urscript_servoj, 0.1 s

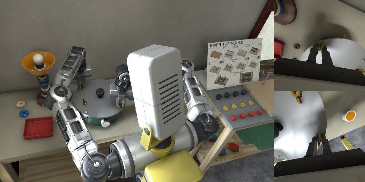R joints 100 20 -91 101 -81 91 -75, 396 -23 909, 1 0 -100, -39 -92 0, 16. L joints 103 12 -107 48 109 -88 31, 589 121 910, -1 0 -100, -4 -100 0, 16. Torso joints 310. Base. Camera -272 316 1769, 60 -38 -71, -44 -89 11
servoj([1.7367, 0.3481, -1.5811, 1.7696, -1.4162, 1.5833, -1.3171]) # right
rq_move(218) # right
servoj([1.7902, 0.2056, -1.8671, 0.8295, 1.9006, -1.5411, 0.5456]) # left
rq_move(218) # left
set_torso([0.310])
set_base([0.000, 0.000, 0.0000])

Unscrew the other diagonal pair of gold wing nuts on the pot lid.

servoj([1.7209, 0.3420, -1.5649, 1.7625, -1.4216, 1.6054, -1.6565]) # right
rq_move(255) # right
servoj([1.8079, 0.2010, -1.9145, 0.8311, 1.9418, -1.5169, 0.9924]) # left
rq_move(254) # left
set_base([0.000, 0.000, 0.0003])
